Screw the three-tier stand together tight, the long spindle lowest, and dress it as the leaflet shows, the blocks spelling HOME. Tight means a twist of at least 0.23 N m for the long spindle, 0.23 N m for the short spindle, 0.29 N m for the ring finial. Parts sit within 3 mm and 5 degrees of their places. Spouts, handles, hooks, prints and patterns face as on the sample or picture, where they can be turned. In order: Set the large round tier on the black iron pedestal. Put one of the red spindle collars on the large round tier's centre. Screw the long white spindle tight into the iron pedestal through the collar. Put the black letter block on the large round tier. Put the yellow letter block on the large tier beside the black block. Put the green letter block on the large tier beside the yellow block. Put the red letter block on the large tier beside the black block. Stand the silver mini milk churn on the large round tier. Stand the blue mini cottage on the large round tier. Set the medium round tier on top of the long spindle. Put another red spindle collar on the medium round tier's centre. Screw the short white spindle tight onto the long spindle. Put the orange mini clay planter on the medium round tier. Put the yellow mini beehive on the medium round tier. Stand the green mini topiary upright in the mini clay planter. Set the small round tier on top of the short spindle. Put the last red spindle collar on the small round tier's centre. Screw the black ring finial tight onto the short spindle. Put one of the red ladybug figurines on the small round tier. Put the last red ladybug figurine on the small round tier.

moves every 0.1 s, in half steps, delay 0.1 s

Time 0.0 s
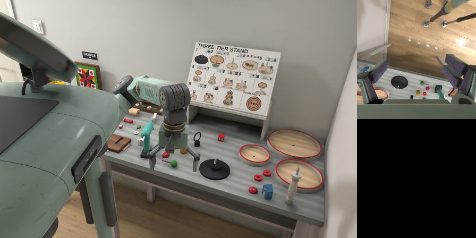C530 R498646428500600500401500514120e454614502

hold
R505498509503502499500
R511496521506504496500
R520494547510510491500e479500509
R532490573516514487500e455484510
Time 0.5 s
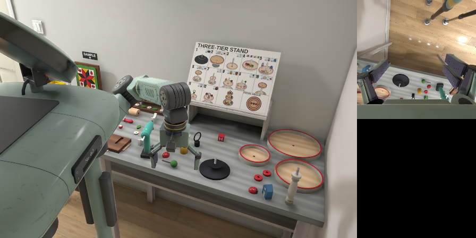C530 R500646431502600503401501517120e453614502

R539488593521518485500e448486512
R538486605526522484500e437482512
R527490612526522484500e428488515
R513494615528522483500e422502519
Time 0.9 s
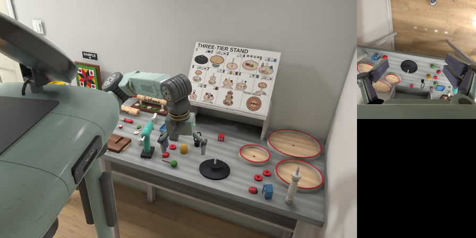C530 R507643450513598516405508531120e444612504

R497500613530522484500e414518522
R482506613529522486500e393512516
R471512611530520488500e385518513
R466516609530518488500
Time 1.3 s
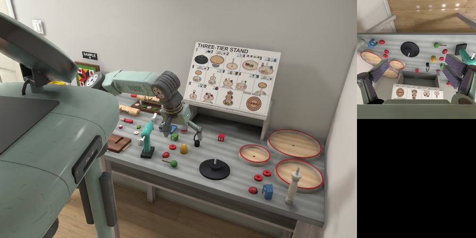C530 R506644474527591531412510547120e425613509

R465520605530518488500
R465524606530518488500
R467526595530516490500
R473528580526512493500
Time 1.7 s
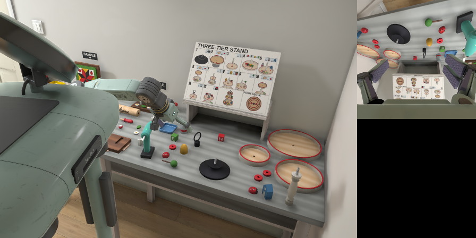C530 R500648493538582543419507558120e402623511

R480524557521510495500
R489520534514506497500e464532494
R494512515507504498500e484522498
hold
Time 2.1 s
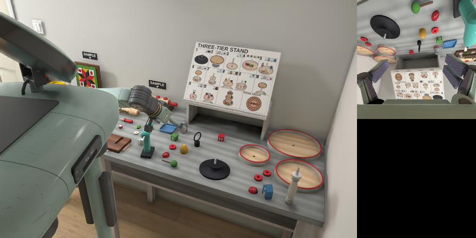C530 R496653506545572552424500565120e389633509

hold
hold
hold
R500492500500498500460
R500484500500500500460
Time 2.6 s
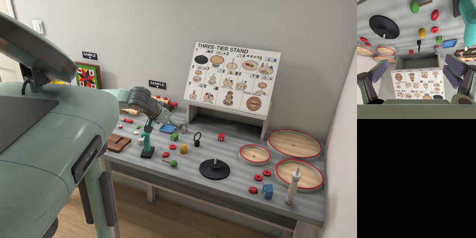C530 R495653506545572552425500566120e388634509

R502480501500500500460
R500484500500500500460
R500490500500500500460
R500496500500500500460
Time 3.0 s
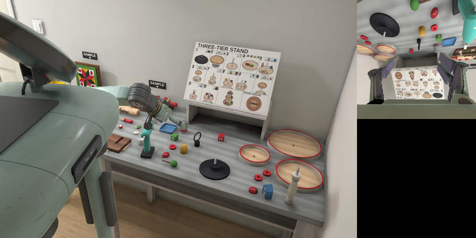C530 R495649506545572552424500565095e389632509

R500500500500500500460
R500502500500500500460
R500502500500500500460
R500500500500500500467
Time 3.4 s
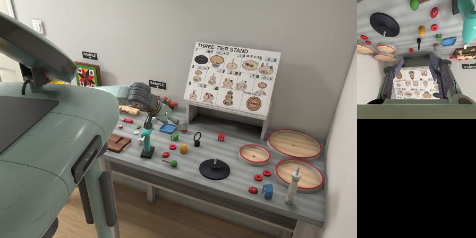C530 R495649506545572552424500565058e389632509

hold
hold
hold
hold
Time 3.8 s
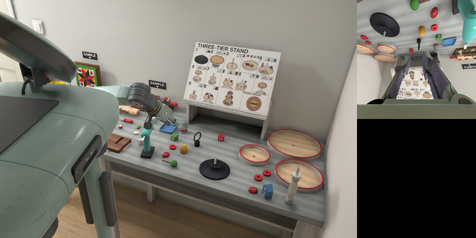C530 R495649506545572552424500565029e389632509

B502496497
B506490492
B511482485
R504502501500500500500 B515476479
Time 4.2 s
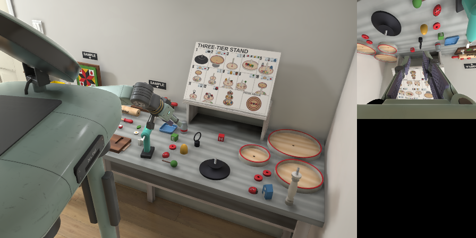C530 R500649506546572552425500567029e392632510

B519470474
B522464470
B524460467
R502502501 B525457465
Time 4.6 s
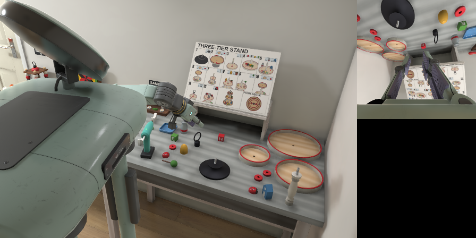C530 R524649505550572548431500572029e414632516

B525457464
B525457464
B524459465
B523462468
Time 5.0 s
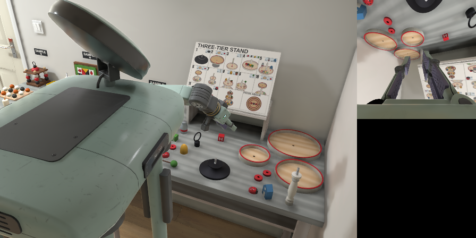C530 R557650500555572543438500579029e448632523

B520466472
B517471476
B513478481
B510485486
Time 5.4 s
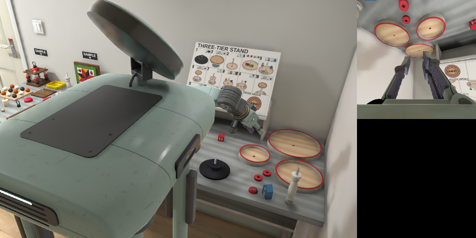C530 R581650494558572538445500583029e477632525

B505492493
hold
hold
hold
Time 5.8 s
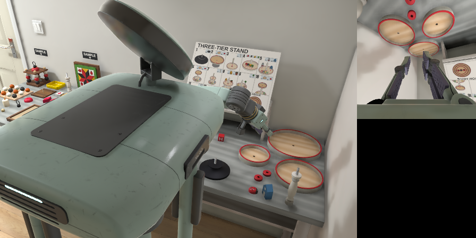C530 R587649492558572537446500584029e485632525

hold
hold
hold
R502500501
R513504505499500502500
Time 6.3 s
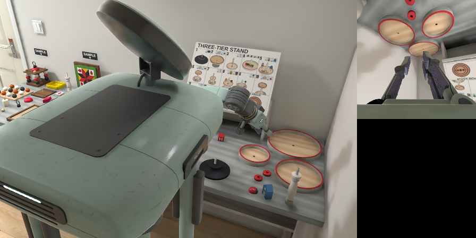C530 R586649492559572537446500584029e485632525

R528510511498502506500
R553518519496504511500
R574526529493506517500
R590532533493506519500
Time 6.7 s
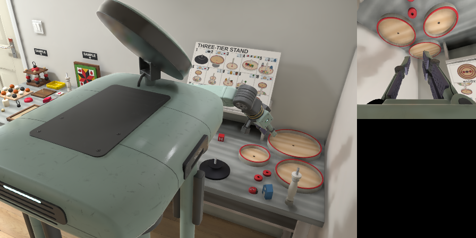C530 R594652495555576535448499585029e489632525

R594536535492508520500e581506495
R596538535490508520500e585514492
R595544537490508520500
R593546536491508518500
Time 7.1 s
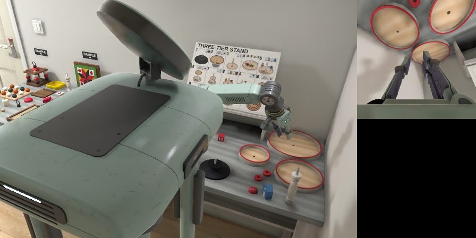C530 R611658501546584527452498588029e506632524

R592548534491508518500
R590550533491508518500
R590554533491508518500
R588556532491508518500
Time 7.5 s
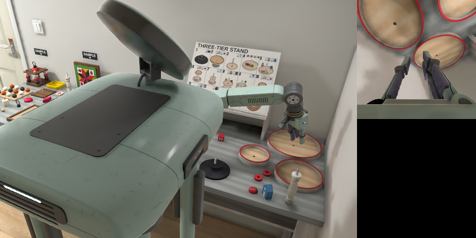C530 R632669509533593518458498591029e524634519

R585556531492508516500
R571554526492508514500
R557546520493508512500
R537536515494506509500
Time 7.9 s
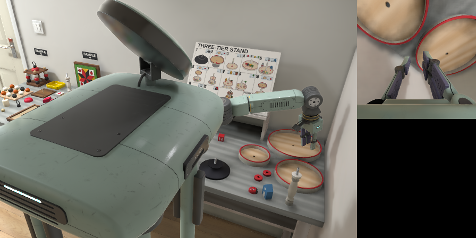C530 R648681515523597510464499593029e544638509

R520526508
R507514503499500502500
R502504501500500500500
hold
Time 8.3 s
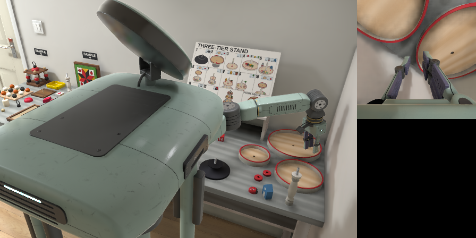C530 R652685516519598507465500594029e551640502

hold
hold
R507506505
R512514507
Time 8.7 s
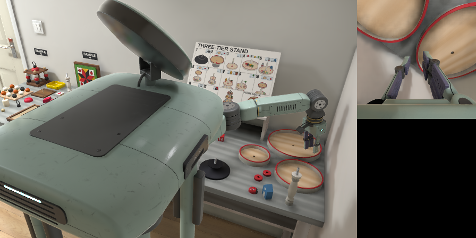C530 R652685516520598507466500594029e551640503

R516530508
R516544508
R515552506
R511550504
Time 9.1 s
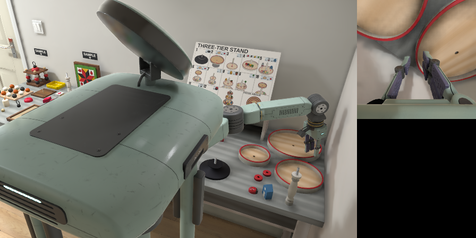C530 R655692518519598507466500594029e554642500

R507536503
R504524501
hold
R502504501
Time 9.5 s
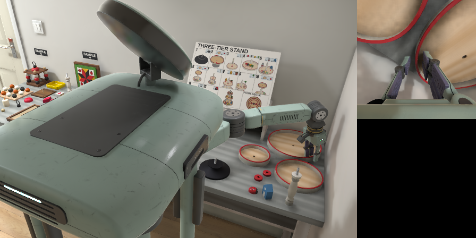C530 R657699518520598507466500594029e556646499

hold
R500500500500500500471
hold
hold
hold
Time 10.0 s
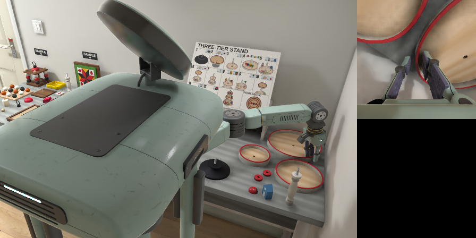C530 R657699518520598507466500594025e556646498

hold
hold
hold
hold
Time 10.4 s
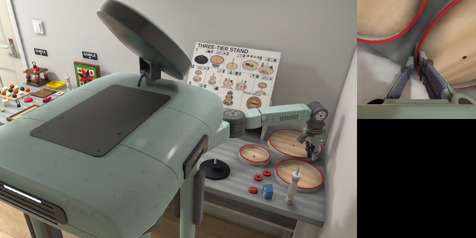C530 R657699518520598507466500594010e556646498

hold
hold
hold
hold
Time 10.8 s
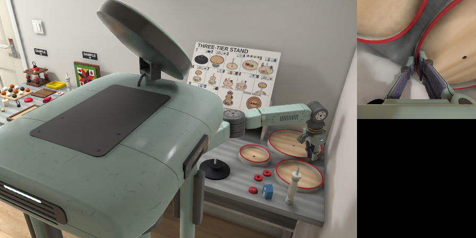C530 R657699518520598507466500594009e556646498

R499484497
R496466494
R492444486
R486436475502498501500
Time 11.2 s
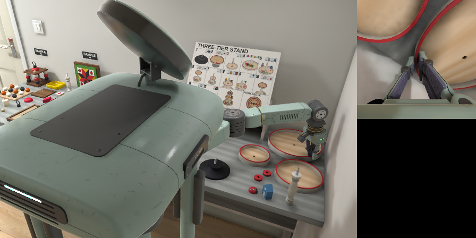C530 R657696518520598506465501594009e556645499

R478442451499494502500
R472454429499494504500e476488518
R466460407497494503500
R460464399497496503500
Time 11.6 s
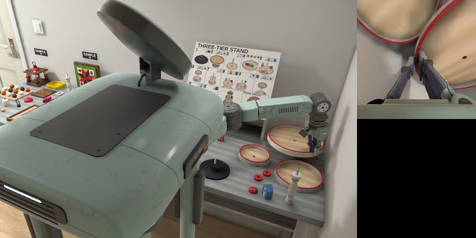C530 R652685509519598507462501593009e552640502

R458466393497498503500
R454470394497496503500
R446472397496490505500
R435476408496484505500
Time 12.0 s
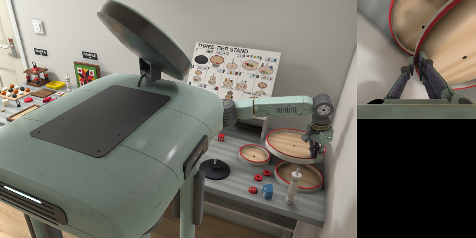C530 R644678487518598505459503591009e547637506

R423480423495476507500
R415484443495468507500
R414490466494462509500
R415496482496460509500e456474524
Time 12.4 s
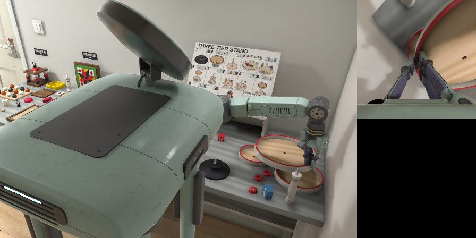C530 R629674472514599504444504583009e542635509

R420502496499460508500e452472524
R425502505499462508500e453478522
R427504512499462508500e451478520
R426504518501460509500e444458517
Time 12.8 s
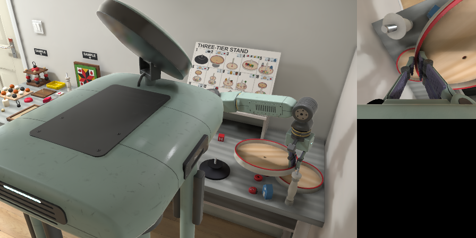C530 R612674470509599506423503564009e532631515

R427506521502460507500e443460514
R428506524502460507500
R430508526503460508500
R430506526503460508500
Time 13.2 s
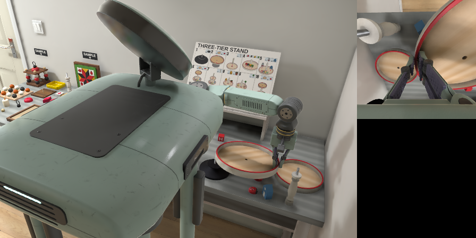C530 R597675474503600508408500539009e520625519

R430506526504460506500
R430504526504460506500
R428504530504460506500
R426502531504460506500
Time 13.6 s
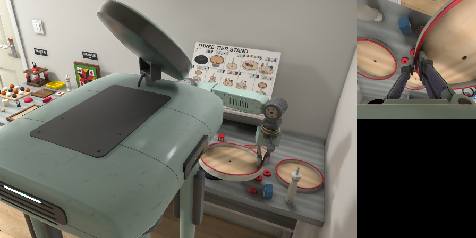C530 R583677480498599510401497511009e508622521

R425502533506462507500
R422500534507462505500
R421498538507460505500
R417494543507460505500
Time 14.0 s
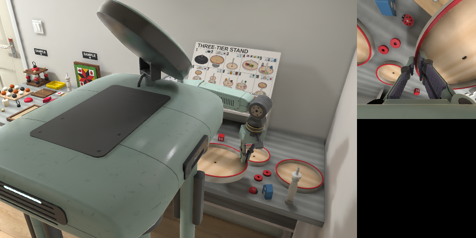C530 R568678487493599513402495483009e493620522

R416490551507462503500
R416490555506464502500
R430502548506466502500
R450516534506472502500
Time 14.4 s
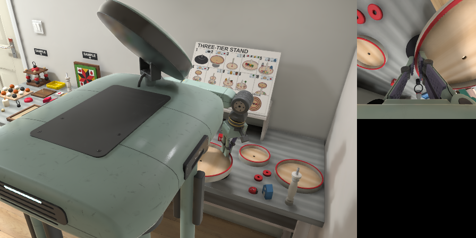C530 R551676497489598515410496456009e473618520

R476524518504480501500
R491522507501488503500
R497514501
hold
